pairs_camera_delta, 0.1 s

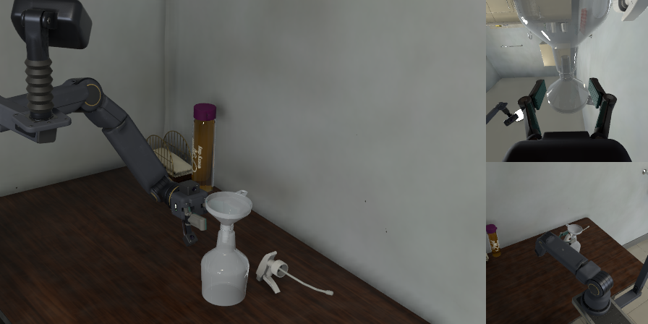R -49 117 1685, 61 25 -75, 79 -21 57, 75. Camera 967, 5 -91 -41

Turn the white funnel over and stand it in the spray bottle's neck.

position x=-27 y=-16 z=+33 grip=+2
